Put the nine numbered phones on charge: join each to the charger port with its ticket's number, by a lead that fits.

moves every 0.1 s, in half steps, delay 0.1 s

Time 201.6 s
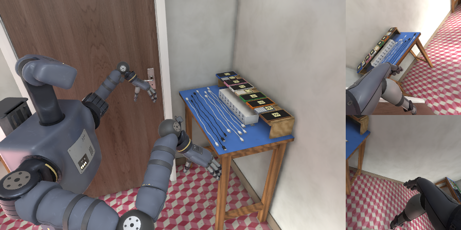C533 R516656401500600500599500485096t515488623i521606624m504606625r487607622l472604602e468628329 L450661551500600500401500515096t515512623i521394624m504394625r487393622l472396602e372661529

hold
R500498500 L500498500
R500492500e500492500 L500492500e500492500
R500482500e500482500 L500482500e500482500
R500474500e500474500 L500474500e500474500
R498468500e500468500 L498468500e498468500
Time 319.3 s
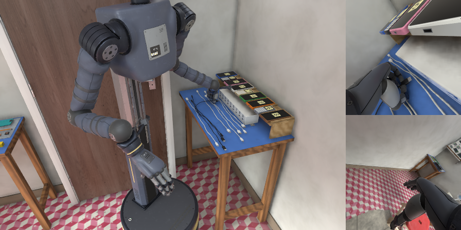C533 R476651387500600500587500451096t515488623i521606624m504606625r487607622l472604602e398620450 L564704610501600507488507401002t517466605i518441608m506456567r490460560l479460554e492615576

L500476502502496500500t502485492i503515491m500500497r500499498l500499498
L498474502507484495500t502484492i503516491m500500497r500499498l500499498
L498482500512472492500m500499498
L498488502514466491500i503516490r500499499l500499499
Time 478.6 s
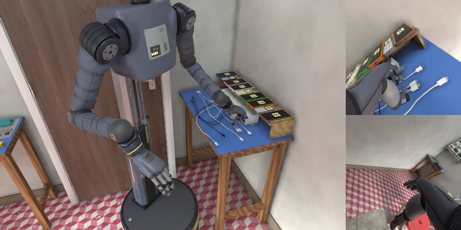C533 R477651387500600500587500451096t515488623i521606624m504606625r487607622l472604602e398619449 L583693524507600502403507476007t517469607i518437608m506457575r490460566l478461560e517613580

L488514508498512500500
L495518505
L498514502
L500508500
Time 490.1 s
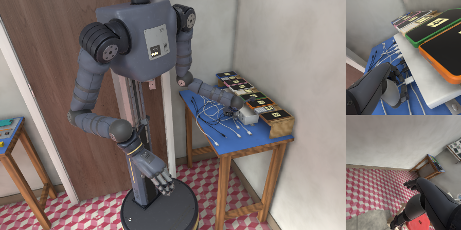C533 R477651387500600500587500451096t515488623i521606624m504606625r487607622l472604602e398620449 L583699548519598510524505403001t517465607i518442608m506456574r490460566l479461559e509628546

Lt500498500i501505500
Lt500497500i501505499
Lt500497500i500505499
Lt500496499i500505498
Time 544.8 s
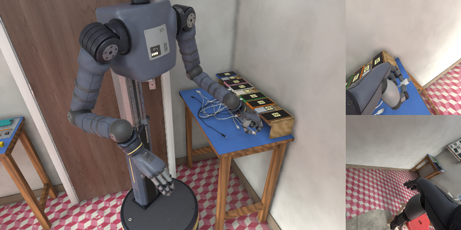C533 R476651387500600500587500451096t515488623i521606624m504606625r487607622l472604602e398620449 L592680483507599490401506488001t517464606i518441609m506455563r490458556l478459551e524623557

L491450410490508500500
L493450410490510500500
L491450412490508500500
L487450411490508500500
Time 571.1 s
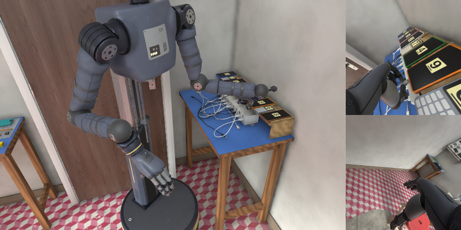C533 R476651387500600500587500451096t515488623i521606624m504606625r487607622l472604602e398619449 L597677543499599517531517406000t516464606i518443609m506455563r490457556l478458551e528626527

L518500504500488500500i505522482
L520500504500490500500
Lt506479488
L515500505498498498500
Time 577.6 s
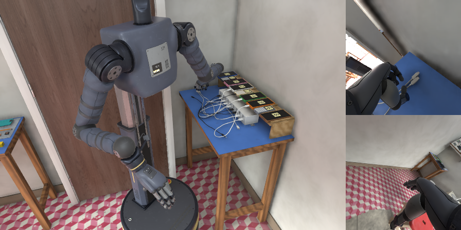C533 R476668387500600500587500451096t515488623i521606624m504606625r487607622l472604602e398637449 L543697640492599508600507505005t517468606i518438608m506457574r490460566l478461560e540631566

hold
L497508512500498498500
L495518523500494498500
L492522527498494500500
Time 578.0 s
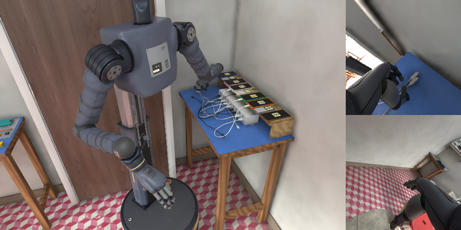C533 R476668387500600500587500451096t515488623i521606624m504606625r487607622l472604602e398637449 L543698642493599508600507506005t517468606i518438608m506457574r490460566l478461560e540631567

L496522520498496500500
L498518510
L502514502
L506508501
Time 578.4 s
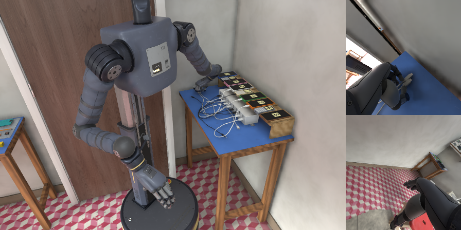C533 R476668387500600500587500451096t515488623i521606624m504606625r487607622l472604602e398637449 L542702645493600507599507509005t517468606i518438608m506457574r490460566l478461560e540626576

L514504503
L517502506500502500500
L521502505500504500500
L521500505500506500500
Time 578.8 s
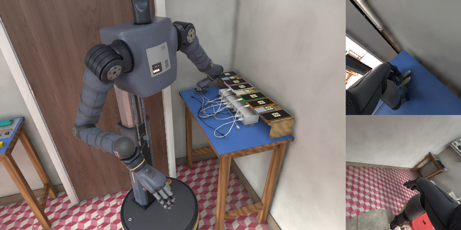C533 R476668387500600500587500451096t515488623i521606624m504606625r487607622l472604602e398637449 L545703646493599507600507507005t517468606i518438608m506457574r490460566l478461560e542621580

L520500502500508500500
L512502503500508500500
L506506501500506500500
L500506500
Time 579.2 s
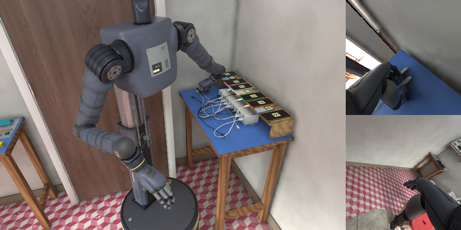C533 R476668387500600500587500451096t515488623i521606624m504606625r487607622l472604602e398637449 L548704647493599507600507502005t517468606i518438608m506457574r490460566l478461560e543618582

L498506500
L498504500
hold
hold
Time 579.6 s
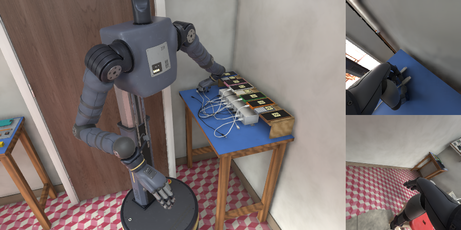C533 R476668387500600500587500451096t515488623i521606624m504606625r487607622l472604602e398637449 L548704647493599508600507502005t517467606i518438608m506457574r490460566l478461560e543618583

hold
Lt501501501
hold
Le490500506
Lt501501502
hold
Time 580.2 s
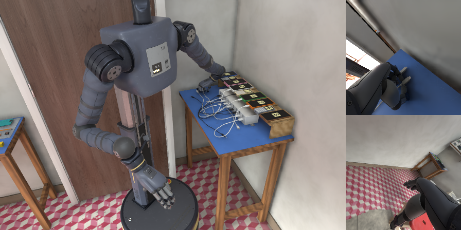C533 R476668387500600500587500451096t515488623i521606624m504606625r487607622l472604602e398637449 L548704647493599508600507502005t517468606i518438608m506457574r490460566l478461560e542618584

Le490498506
L498502502498496498500
L492498507499492496500
L495500505499492496500
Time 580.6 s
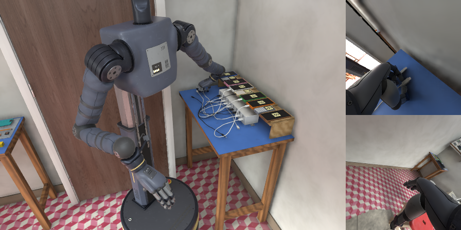C533 R476668387500600500587500451096t515488623i521606624m504606625r487607622l472604602e398637449 L548704647494600507600505504006t518468607i518438608m506457574r490460566l478461560e540617586

L496504501
L498504500
Lt500501500
Lt500500499
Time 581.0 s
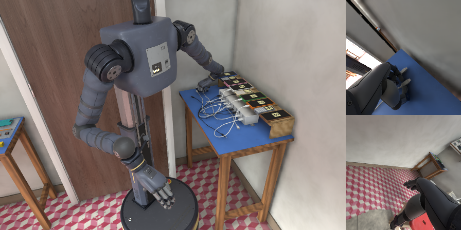C533 R476668387500600500587500451096t515488623i521606624m504606625r487607622l472604602e398637449 L547704648495600507600505506006t518468607i518439608m506457574r490460566l478461560e541615587

hold
Lt499500500
Lt499495500i500504501
hold
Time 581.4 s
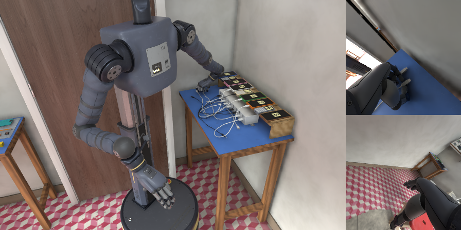C533 R476668387500600500587500451096t515488623i521606624m504606625r487607622l472604602e398637449 L547704648495600507600505506004t517467607i518440608m506457574r490460566l478461560e541614587

Li500505500
Lt500502500i500501499
Lt501499498i501504497m500500499r500500499l501500499
Lt501496497i501506496m500500497r500500497l501500497
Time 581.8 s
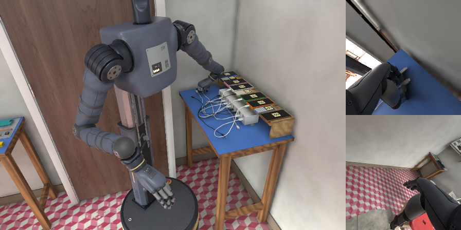C533 R476668387500600500587500451096t515488623i521606624m504606625r487607622l472604602e398637449 L547704648495600507600505506001t517466606i518442608m506457574r490460566l479461559e541615587

Lt501494497i501507497
Lm500500497r500500497l501500497
Lt501493497i501507497m500500497r500500497l501500498
Lm500500497l500500498
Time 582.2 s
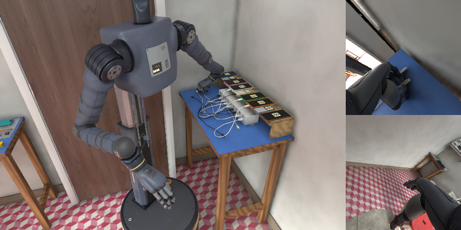C533 R476668387500600500587500451096t515488623i521606624m504606625r487607622l472604602e398637449 L547704648495600507600505506000t518465605i519443608m506457570r490460562l479461556e541615587

Lm500500497r500500497l500500498
hold
Lm500500497r500499497l500499498
R500492500e500492500 L500492500e500494498
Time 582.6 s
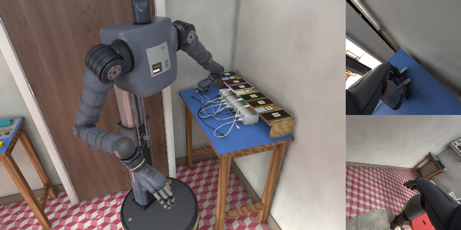C533 R476668387500600500587500451096t515488623i521606624m504606625r487607622l472604602e398637449 L547704648495600507600505506000t518465605i519443608m507457567r490460559l479460553e541615587

R500478500e500478500 L500478500m500500497l500499498e500478498
R500462500e500464498 L498460498m500499498r500499498e493476492
R500450500e500456498 L498448498e485480484
R500446500e499454496 L498446498e485480484
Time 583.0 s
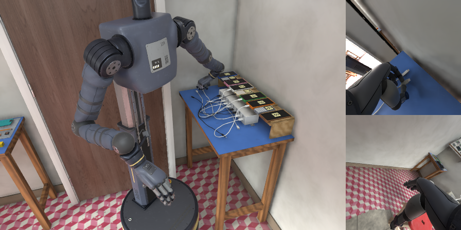C533 R477661387500600500587500451096t515488623i521606624m504606625r487607622l472604602e398630449 L547697648495600507600505506000t518465606i518443608m507456564r490459556l478459552e540611585

R500452500e498456498 L498452500m500499499r499498499l500499499e493466494
R500456500e500458500 L498454500e498460498
R500458500e502456500 L500456500e502454500
R500466500e501456504 L500466500e513434513
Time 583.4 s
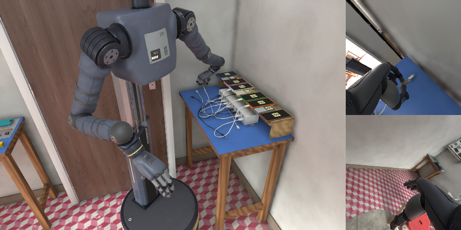C533 R476652387500600500587500451096t515488623i521606624m504606625r487607622l472604602e398623449 L547688648495600507600505506001t518465606i518443608m507455563r490457556l478458551e539605584

R500482500e499468504 L500482500e520436523
Re500488502
hold
hold
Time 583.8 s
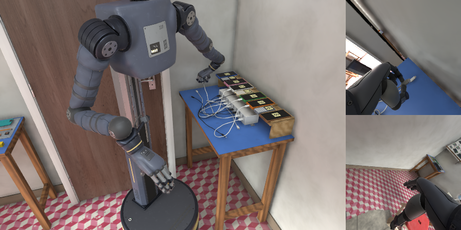C533 R476648387500600500587500451096t515488623i521606624m504606625r487607622l472604602e398617449 L547685647495600507600505506001t518465606i518443608m507455563r490457556l478458551e541595587

hold
L497498493500502500500
L493494484500506500500t501488494i502511493m500500501r500500501l500500501
L487494475500508500500t502484492i503515491
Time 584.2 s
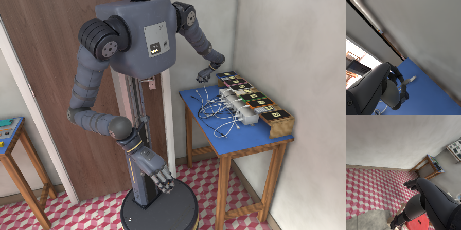C533 R477648387500600500587500451096t515488623i521606624m504606625r487607622l472604602e398617449 L546684646495600507600505504000t518465605i518443608m507455563r490457556l478458551e537602582

L483488466502512498500i504515490
L479486454502516498500t502484491i504516489r500500499l501500500
L475484437502522500500m500500499
L474480425502526498500
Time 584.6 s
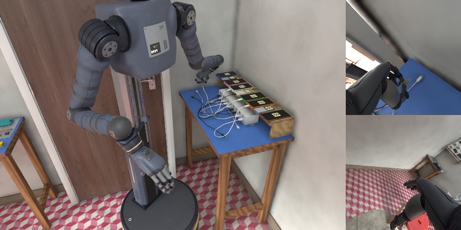C533 R477648387500600500587500451096t515488623i521606624m504606625r487607622l472604602e398617449 L542681637497600509600504493000t518464606i518443608m507455563r490457556l478458551e525617566

L475478410502530498500
L478476403502532498500
L485478400502534498500
L493480400502534498500e419512421
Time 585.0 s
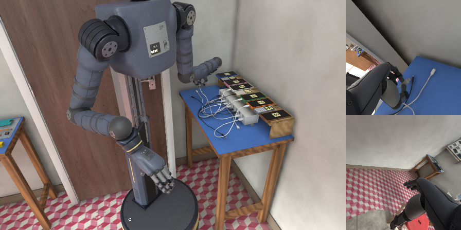C533 R476648387500600500587500451096t515488623i521606624m504606625r487607622l472604602e398617449 L538676617500599511595503470000t518464606i518443608m507455563r490457556l478458551e507625545

L504484400502532498500e413500450
L509486402502532498500e408492480
L518488401500534498500e416486500
L526490403500534498500e433484516
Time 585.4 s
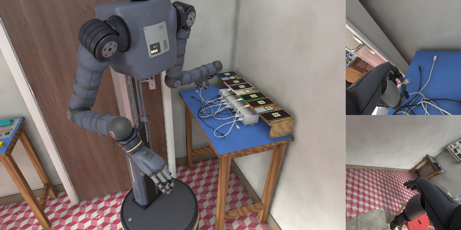C533 R476648387500600500587500451096t515488623i521606624m504606625r487607622l472604602e398617449 L540673596504599512585503448000t518464606i518443608m507455563r490457556l478458551e489624538

L533492405500532498500e452484530
L539494406502532498500e470486543
L545496408502534498500e491488551
L547498410500534498500e510492557
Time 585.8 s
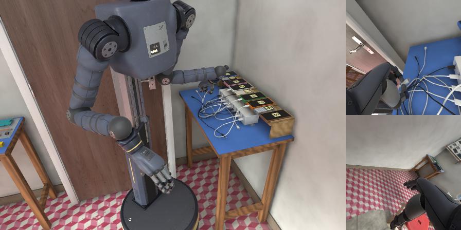C533 R476648387500600500587500451096t515488623i521606624m504606625r487607622l472604602e398617449 L547671578508599513573503431000t518464606i518443608m507455563r490457556l478458551e482622543

L548498412500532498500e527496553
L548498414502532498500e537504529
L550498413502534498500e539510500
L550498411500534498500e540512484
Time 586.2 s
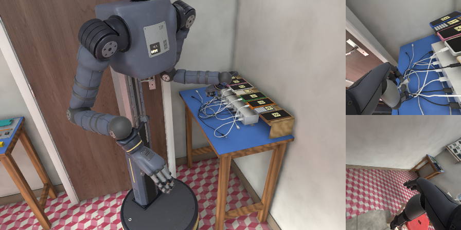C533 R476648387500600500587500451096t515488623i521606624m504606625r487607622l472604602e398617449 L557671559512599512554504416000t518464606i518443608m507455563r490457556l478458551e487621552

L552498411502534498500
L554500414502532500500
L555502416502532502500
L557504416500534502500
